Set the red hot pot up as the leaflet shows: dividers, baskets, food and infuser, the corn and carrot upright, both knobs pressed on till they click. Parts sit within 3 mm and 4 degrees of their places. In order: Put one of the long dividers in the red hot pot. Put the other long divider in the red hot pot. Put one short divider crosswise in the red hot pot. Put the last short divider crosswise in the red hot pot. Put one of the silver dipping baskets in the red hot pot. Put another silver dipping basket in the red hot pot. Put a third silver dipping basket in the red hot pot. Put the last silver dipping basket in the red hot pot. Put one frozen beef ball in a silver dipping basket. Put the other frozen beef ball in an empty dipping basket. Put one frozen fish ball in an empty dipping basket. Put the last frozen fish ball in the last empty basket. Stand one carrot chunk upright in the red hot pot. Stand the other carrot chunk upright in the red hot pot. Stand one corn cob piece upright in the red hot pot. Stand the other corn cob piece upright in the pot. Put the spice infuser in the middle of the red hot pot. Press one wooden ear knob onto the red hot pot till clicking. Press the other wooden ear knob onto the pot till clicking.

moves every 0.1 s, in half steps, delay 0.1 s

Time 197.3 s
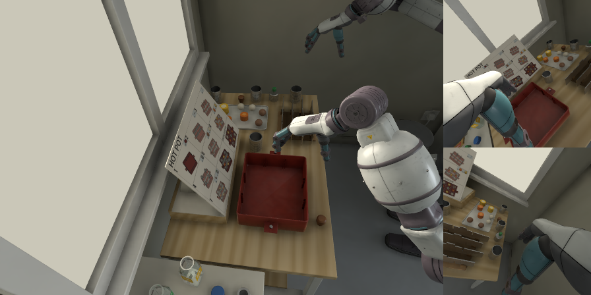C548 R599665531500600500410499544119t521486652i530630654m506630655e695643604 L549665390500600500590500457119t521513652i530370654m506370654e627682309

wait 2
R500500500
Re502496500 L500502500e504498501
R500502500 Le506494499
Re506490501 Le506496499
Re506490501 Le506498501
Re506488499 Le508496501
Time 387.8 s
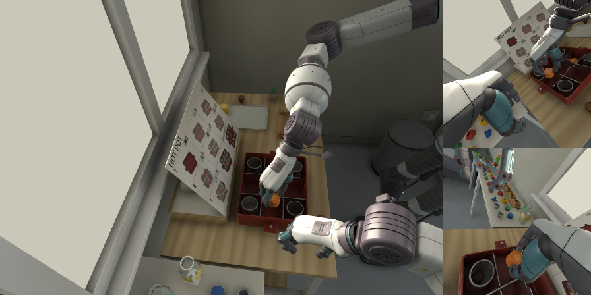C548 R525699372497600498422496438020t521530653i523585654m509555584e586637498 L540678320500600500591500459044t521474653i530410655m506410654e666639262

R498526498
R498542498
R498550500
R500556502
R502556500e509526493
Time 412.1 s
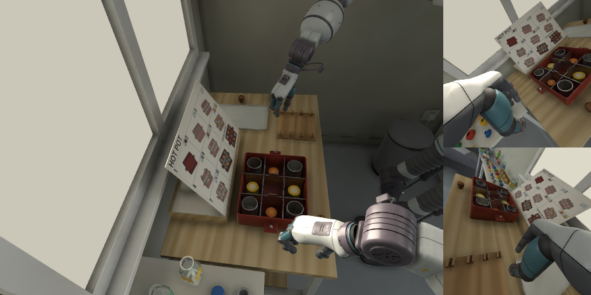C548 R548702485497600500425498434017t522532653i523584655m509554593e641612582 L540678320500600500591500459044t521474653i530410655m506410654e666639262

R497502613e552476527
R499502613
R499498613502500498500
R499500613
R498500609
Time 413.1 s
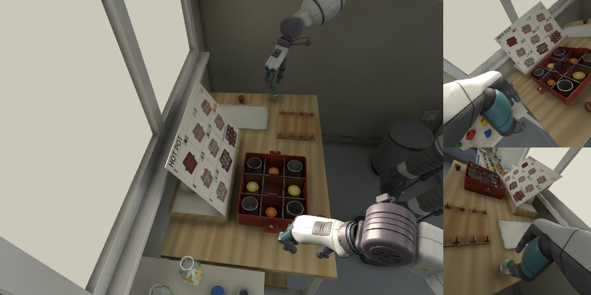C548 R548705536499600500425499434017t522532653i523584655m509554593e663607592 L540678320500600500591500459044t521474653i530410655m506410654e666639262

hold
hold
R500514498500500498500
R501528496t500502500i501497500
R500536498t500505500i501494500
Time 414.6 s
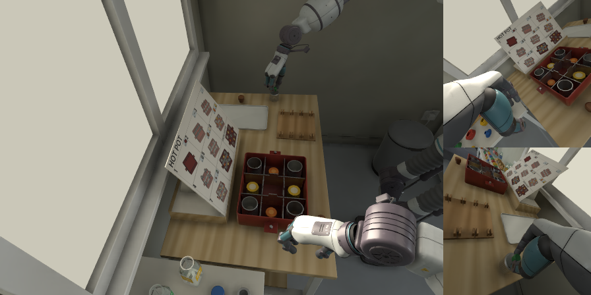C548 R548713537500600501425500434005t521539653i524574655m509554590e661610591 L540678320500600500591500459044t521474653i530410655m506410654e666639262

R498468498m500500496
R497438491m500500496e509472506
R496416473e505464505
R494410450m500500496
R493426424
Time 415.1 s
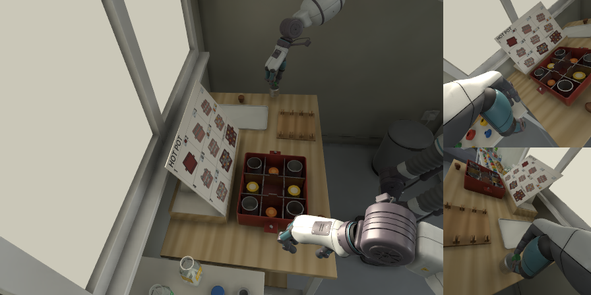C548 R547702534499600500425500434004t521539653i524574655m509554584e662606592 L540678320500600500591500459044t521474653i530410655m506410654e666639262

R488444405m500500496
R486468392e446490483
R484482388m500501498e437492477
R487492386e432498472
R487496386e428504468
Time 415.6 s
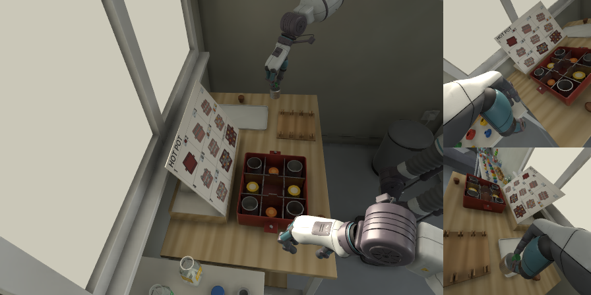C548 R544689510500600501425500434004t521539653i524574655m509555579e652602589 L540678320500600500591500459044t521474653i530410655m506410654e666639262

R487500386e429510466
R487500386e426514459
R487500386e424512455
R485500386e425512451
R487500386e426516447
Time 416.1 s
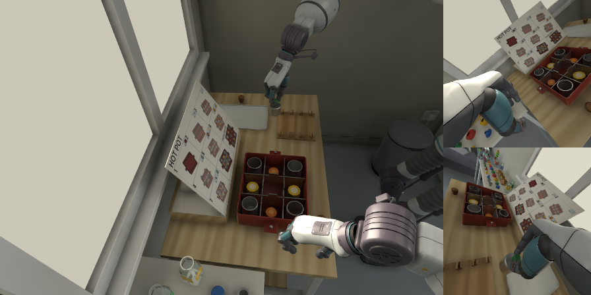C548 R540689480500600501425500434005t521539653i524574655m509555579e633604579 L540678320500600500591500459044t521474653i530410655m506410654e666639262

R487498386e426518443
R487500386e426518437
R487498386e428518433
R487500386e431518428
R487500386e434520424
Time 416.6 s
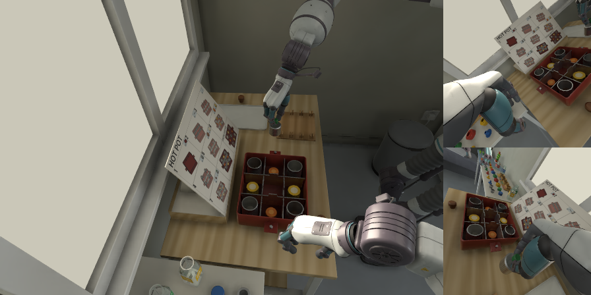C548 R536689450500600501425500434005t521539653i524574655m509555579e613608563 L540678320500600500591500459044t521474653i530410655m506410654e666639262

R485498386e434518420
R487500386e437518416
R487500386e442516413
R487498386e446514410
R486500388e451514407
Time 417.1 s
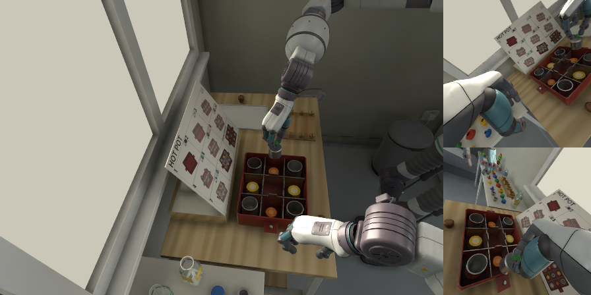C548 R532689421500600501425500434005t521539653i524574655m509555579e596612542 L540678320500600500591500459044t521474653i530410655m506410654e666639262

R488500390e457514408
R489500409e467510421
R493502432e476510439
R496502465
hold
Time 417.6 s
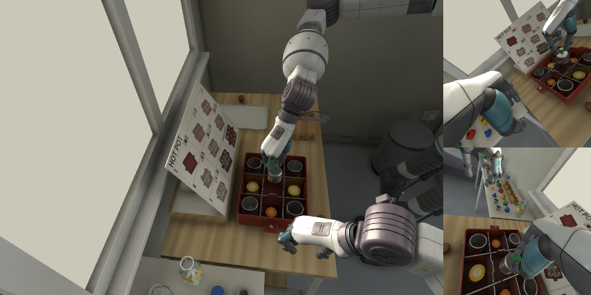C548 R529689395500600501425501434005t521539653i524574655m509555579e585615520 L540679320500600500591500459044t521474653i530410655m506410654e666639262

hold
hold
R500500500
hold
R498500498
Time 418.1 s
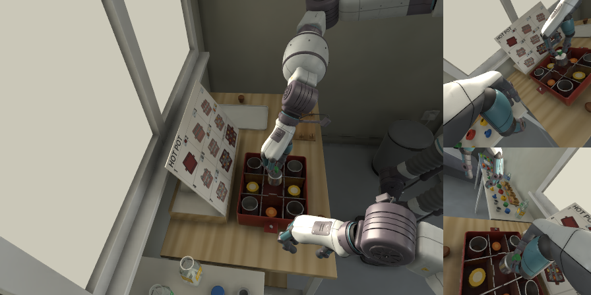C548 R529689394499600500425500434005t521539653i524574655m509555579e585616519 L540678320500600500591500459044t521474653i530410655m506410654e666639262

hold
hold
hold
R500516502
R500532502
R500552502
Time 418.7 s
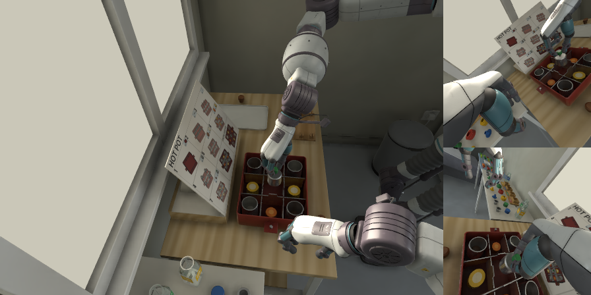C548 R529690394499600500425500434005t521539653i524574655m509555579e585616518 L540678320500600500591500459044t521474653i530410655m506410654e666639262

R498558500e505532493
R500568500e506536491
R500566500e506536491
R500558500e507534493
R500540500t502510497i501490497e507524495
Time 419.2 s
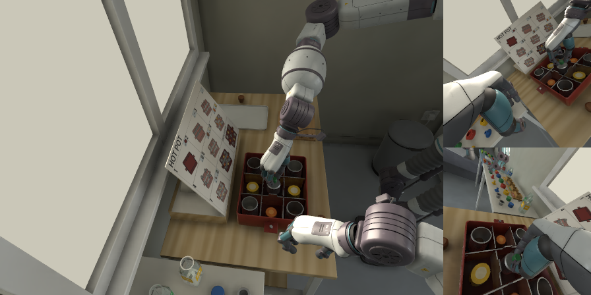C548 R529706394500600500425500434005t521539653i524574655m509555579e586625516 L540679320500600500591500459044t521474653i530410655m506410654e666639262

R500522500t501503499i501497499e505512497
Rt500499500i500501500
R500502502
Ri500501500
Rt500499500
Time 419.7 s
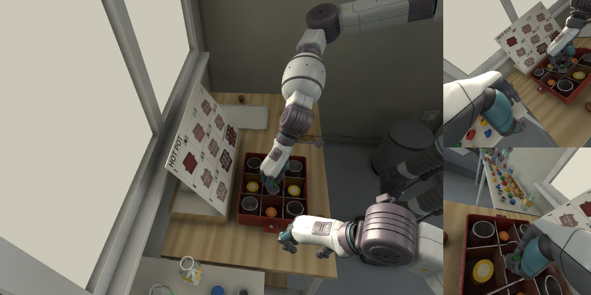C548 R529712394499600500425500434007t521537653i524576655m509555579e587629515 L540678320500600500591500459044t521474653i530410655m506410654e666639262

Rt500497500i499503500
Rt500493500i499508500m500500502
Rt500495500m500500505
Rt500498500i499504500m500497507
Ri500501500m500499508
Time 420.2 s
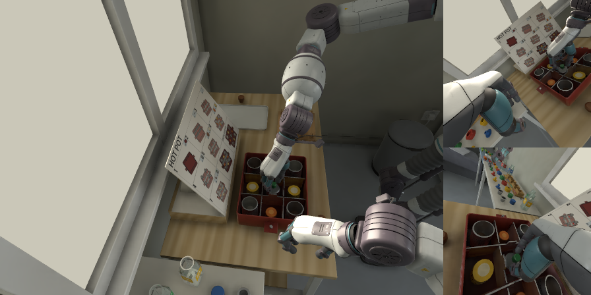C548 R529712394499600500425500434016t521532653i523583655m509555581e587629516 L540678320500600500591500459044t521474653i530410655m506410654e666639262

Rt500501500
Rm500501505
hold
Rm500500503
hold
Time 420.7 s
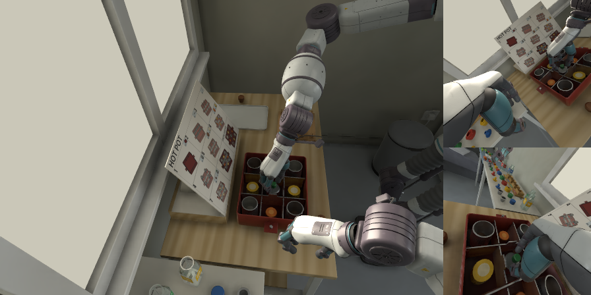C548 R529712394499600500425500434016t521533653i523584655m509554591e587629516 L540678320500600500591500459044t521474653i530410655m506410654e666639262

hold
R500472500
R500446500
R500434500
R504448501e493466507
R500468500
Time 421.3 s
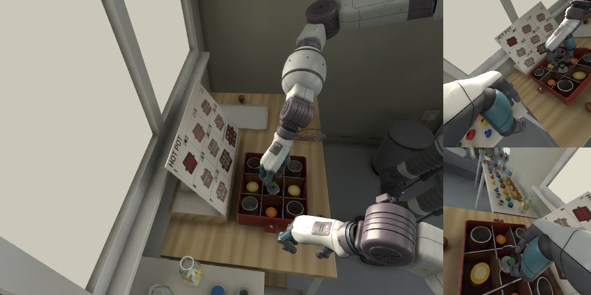C548 R529703394499600500425500434016t521533653i523584655m509554592e587624517 L540678320500600500591500459044t521474653i530410655m506410654e666639262

R500488500
hold
hold
hold
Rt500495501i500507501m499501505
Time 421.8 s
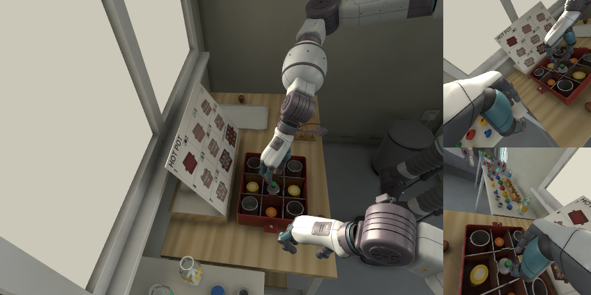C548 R529699394499600500425500434016t521533653i523584655m509554592e586621518 L540678320500600500591500459044t521474653i530410655m506410654e666639262

Rt500481503i501520503m498507527
Rt500469502i505534501m497533552
Rt501465498i509535497m500562552
Rt501472496i507523496m502560530
Ri506511498m502542508
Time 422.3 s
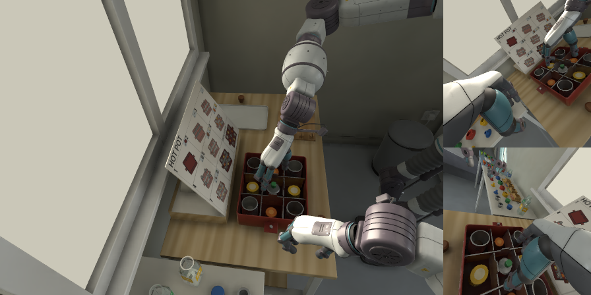C548 R529699394499600500425500434094t521497654i530623655m507601652e586621518 L540678320500600500591500459044t521474653i530410655m506410654e666639262

Ri503504499m502520500
hold
hold
R498496522t500502501i500498501m500498500
R498492548500502500500t500505501i500494501m500494500
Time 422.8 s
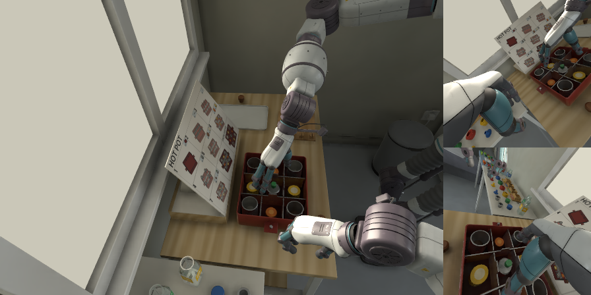C548 R529699394499600500425500434119t522486652i534630654m509630655e586621518 L540678320500600500591500459044t521474653i530410655m506410654e666639262

R496492574500510500500t500508501i500492501m500491500e523490559
R498496587500518500500t500510501i500491500m500490500e527494565
R498498597500528500500t499511501i500491500m500490500e535500571
R499500603500532500500i500490500m500490500e541506572
R496498607500532500500i500490500m500490500e543502572
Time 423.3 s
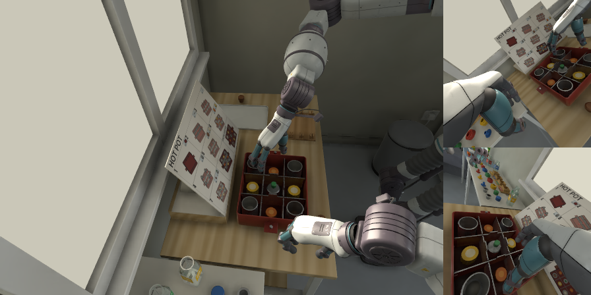C548 R528698415499600500416499446095t521501655i534615655m509616655e592620532 L540678320500600500591500459044t521474653i530410655m506410654e666639262

R495500611500530500500t500502498i500490500m500489500e545500570
R495502613502528498500t500506499i500490500m500489500e548498567
R491500612502526498500t500509500i500490500m500489500e548494563
R489500612502526500500t500510500i500489500m500490500e547494561
R489504612502526500500t500511500i500494500m500495500e547496559
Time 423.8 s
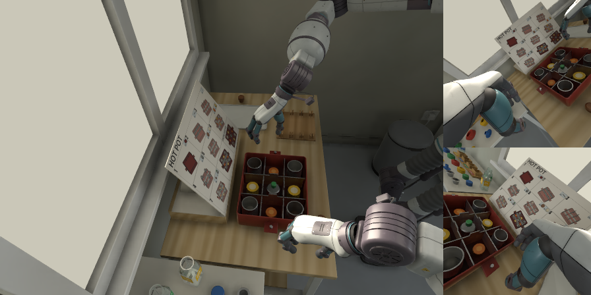C548 R527697445499600500405499470069t521509653i534598655m509598655e605620551 L540678320499600500591501459044t521474653i530410655m506410654e666639262

R485500611500526500500t500510500i500495500m500495500e546492552
R481498610500526500500t500510500i500496500m500495500e545490548
R479500610500526500500t501500500m500498500e544490542
R479502610502526498500t501504499i500495499m500496499e540492537
R475496609502524500500t500502500i500499500m500499500e537490535
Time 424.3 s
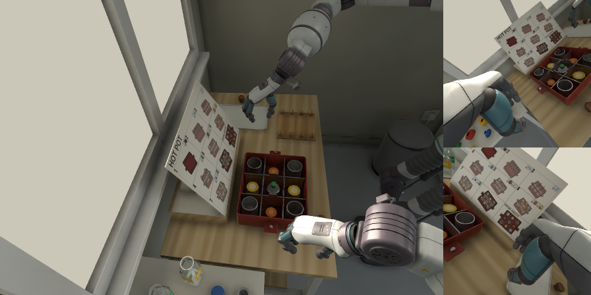C548 R523698474499600500400499493050t522520653i534590655m509591655e617619565 L540678320500600500591500459044t521474653i530410655m506410654e666639262

R475504609500524500500t500505500i500501500e533494530
R471502609500526500500t500504500i500499500m500499500e530494525
R468496608502526500500t500502500i500501500m500501500e527490521
R470502608502524500500m500501500e523494518
R468500606502524500500m500501500e520494515
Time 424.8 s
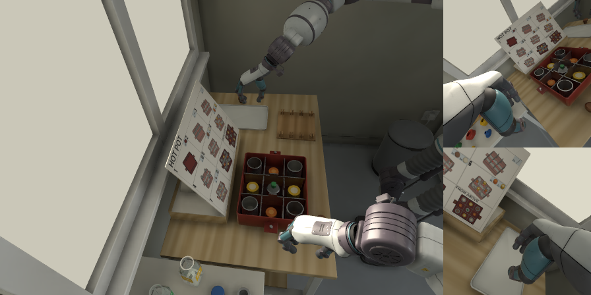C548 R516698502500600501401500516044t522526653i534589655m509590654e626616572 L540678320500600500591500459044t521474653i530410655m506410654e666639262

R468500608500524500500e516494513
R466498606500524500500e512494510
R471508601502526500500e507500505
R473520589502524500500e502508500
R481548564502516500500e499520494
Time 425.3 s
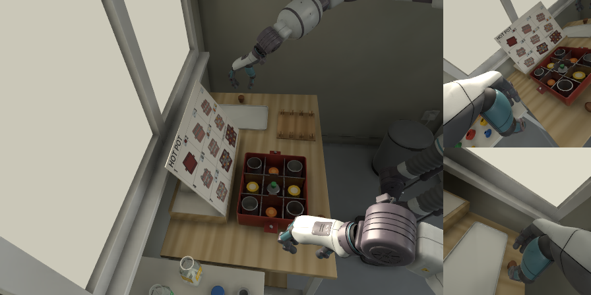C548 R508698530500600500407500537044t522525653i534590655m509590654e630615575 L540678320500600500591500459044t521474653i530410655m506410654e666639262

R489574541e496530489
R495578517e494534487
R499566504e494530489
R501538496500500502500
hold
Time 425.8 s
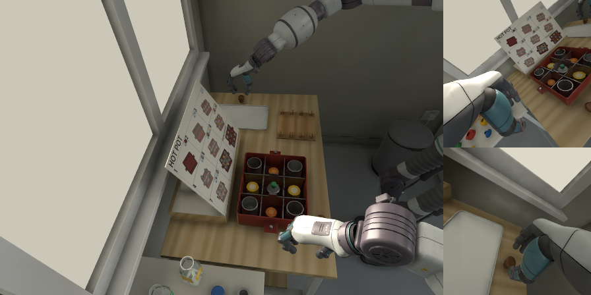C548 R506715538501600501409500542044t522525653i534590655m509590654e629622573 L540679320500600500591500459044t521474653i530410655m506410654e666639262

hold
hold
hold
hold
R500516498
R503530496t499502500i500498500m500498500
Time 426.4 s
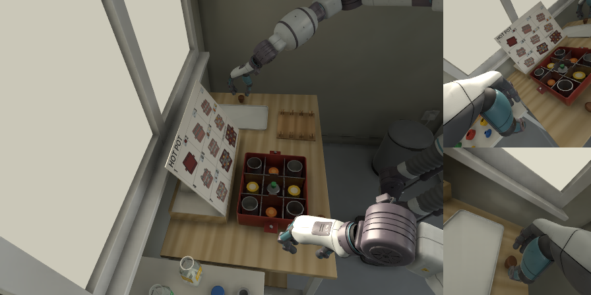C548 R506715537500600501409500542044t522525653i534590655m509590654e629623573 L540678320500600500591500459044t521474653i530410655m506410654e666639262

R504538499t499505500i500494500m500495500
R500532500500500502500t500505500
R498520500t500504500i500494500m500495500
Rt500504500i500494500m500495500
Rt500504500i500494500m500495500
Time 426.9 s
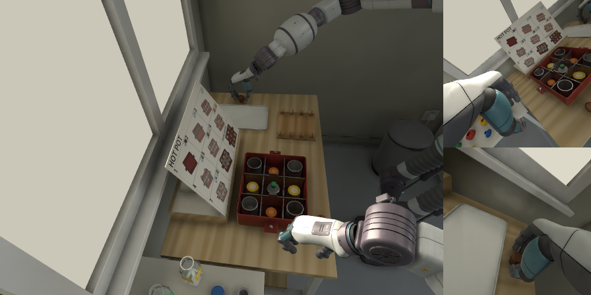C548 R506723537500600500409499542034t521531653i534584655m509585654e629627571 L540678320500600500591500459044t521474653i530410655m506410654e666639262

Rt500504500i500494500m500495500
Rt500501500i500494500m500495500
Ri500498500m500499500
Rt501510498i499496499m500498499
Rt502519495i499493497m500495497
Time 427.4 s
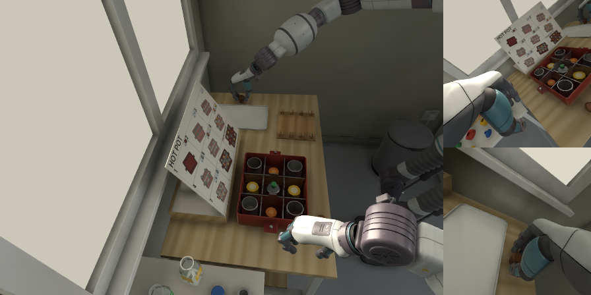C548 R506723537499600500409499542026t521532654i534577655m509579655e629627571 L540678320500600500591500459044t521474653i530410655m506410654e666639262

Rt502523493i498490496m499492496
Rt502521494m499491496
R500496500t502521494i498488496m499490496
R503470496m500490497e501480506
R504442490e504468513
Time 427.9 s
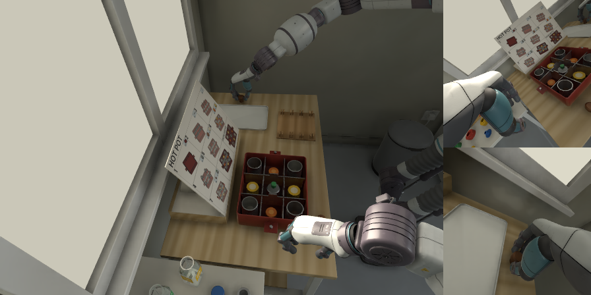C548 R506722537499600500409499542022t521536653i534577655m508579654e629627571 L540678320500600500591500459044t521474653i530410655m506410654e666639262

R510424467e502466512
R520428441e499474508
R524440417e490482498
R527458403e482492489
R530482394e475504480
